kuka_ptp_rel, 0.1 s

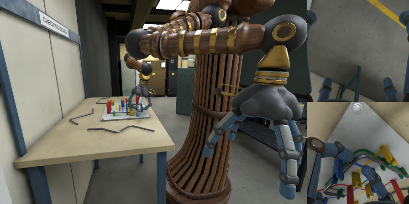R joints 25 69 -116 124 48 -89 115, 452 2 42, 20 -7 -98, 97 -13 21, 29, tips 0 -24 162, 142 0 160, 0 24 162, -144 0 159. L joints 16 71 101 117 -64 -93 -59, 236 721 120, 9 1 -100, -24 -97 -3, 195, tips 0 110 179, 110 0 179, 0 -110 179, -110 0 179. Torso joints 456. Base. Camera 543 998 344, -19 -95 -24, -98 20 0

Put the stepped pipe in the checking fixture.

R: PTP_REL {A1 0.42, A2 1.28, A3 0.73, A4 2.50, A5 -2.33, A6 0.70, A7 -0.30}
R: GRIP(38.1)
R: SET_middle({middle_x -0.3, middle_y -0.7, middle_z 1.0})
R: SET_ring({ring_x -1.1, ring_y 0.0, ring_z -1.2})
L: PTP_REL {A1 0.00, A2 0.03, A3 -0.05, A4 0.03, A5 -0.05, A6 -0.04, A7 -0.02}
